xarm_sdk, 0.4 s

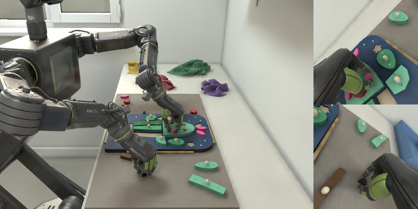R 456 -202 830, 0 0 -100, 100 -4 0, 9, tips 15 29 124, 15 65 126, 6 43 74, -10 41 66, -22 39 60. L 511 42 853, 0 0 -100, -100 -2 0, 5, tips 15 -33 124, 15 -61 125, 7 -45 63, -10 -42 56, -22 -42 51. Base. Camera 646 -957 1433, -18 89 -43, 98 20 1
right.set_servo_cartesian([456.3, -201.9, 829.8, -179.8, 0.3, 87.8])
right.set_gripper_position(83)
right.move_thumb(14.9, 29.3, 124.3)
right.move_index(15.5, 64.5, 125.9)
right.move_middle(6.0, 43.0, 74.4)
right.move_ring(-10.0, 40.6, 66.0)
right.move_little(-21.7, 39.3, 59.5)
left.set_servo_cartesian([511.2, 42.4, 853.0, -179.9, 0.0, -88.7])
left.set_gripper_position(45)
left.move_thumb(15.2, -32.7, 124.4)
left.move_index(15.5, -60.8, 125.5)
left.move_middle(6.7, -44.6, 63.1)
left.move_ring(-10.4, -41.9, 56.2)
left.move_little(-22.0, -41.8, 50.9)
base.move(0.0, 0.0, 0.0)

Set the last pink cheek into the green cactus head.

right.set_servo_cartesian([455.2, -202.3, 829.6, -179.8, 0.3, 87.8])
right.set_gripper_position(0)
right.move_thumb(14.9, 35.7, 124.3)
right.move_index(16.5, 53.0, 125.9)
right.move_middle(5.9, 43.1, 74.6)
right.move_ring(-9.9, 40.7, 65.6)
right.move_little(-21.5, 39.3, 59.6)
left.set_servo_cartesian([511.3, 42.8, 854.9, -180.0, 0.1, -88.6])
left.set_gripper_position(137)
left.move_thumb(15.1, -24.9, 124.6)
left.move_index(15.5, -69.1, 125.5)
left.move_middle(6.7, -44.6, 65.1)
left.move_ring(-10.4, -40.9, 58.2)
left.move_little(-22.0, -40.8, 51.9)
base.move(0.0, -0.1, 0.0)
